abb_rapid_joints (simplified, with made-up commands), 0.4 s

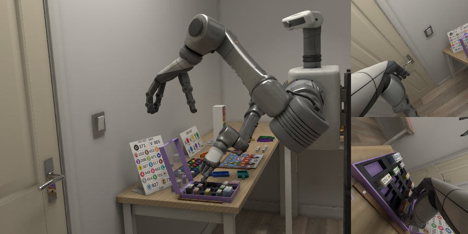R joints 52 58 -92 123 7 -27 19, 517 -80 45, 49 7 -87, -2 100 7, 20, tips 15 26 134, 16 76 135, 7 49 68, -11 47 60. L joints -18 85 62 129 96 -96 32, 394 515 455, 0 0 -100, -100 0 0, 104, tips 9 10 133, 25 -112 135, 7 -113 135, -11 -113 131. Torso joints 749. Base. Camera -41 1554 609, 38 -91 -16, -93 -37 -6
T_ROB_R: MoveAbsJ [52.1,58.2,-92.5,123.3,6.9,-26.9,18.7], v10, fine, tool0;
T_ROB_R: g_MoveTo 19.9;
T_ROB_R: Set_thumb [14.5,26.0,134.0];
T_ROB_R: Set_index [16.3,75.5,135.0];
T_ROB_R: Set_middle [7.1,48.6,67.7];
T_ROB_R: Set_ring [-10.6,46.6,60.3];
T_ROB_L: MoveAbsJ [-17.5,84.9,61.7,129.5,95.8,-95.9,32.1], v10, fine, tool0;
T_ROB_L: g_MoveTo 103.7;
T_ROB_L: Set_thumb [8.8,9.9,133.1];
T_ROB_L: Set_index [24.9,-112.4,134.9];
T_ROB_L: Set_middle [6.5,-112.6,135.3];
T_ROB_L: Set_ring [-11.4,-113.3,131.3];
Set_torso [748.9];
Set_base [0.0,0.0,0.0];

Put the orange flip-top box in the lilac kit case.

T_ROB_R: MoveAbsJ [52.8,58.6,-92.6,124.0,7.4,-27.1,18.7], v20, fine, tool0;
T_ROB_R: g_MoveTo 22.7;
T_ROB_R: Set_thumb [14.5,23.8,134.0];
T_ROB_R: Set_index [16.3,77.8,134.9];
T_ROB_R: Set_middle [7.2,47.8,68.3];
T_ROB_R: Set_ring [-10.6,46.0,60.4];
Set_base [-0.1,0.2,0.0];
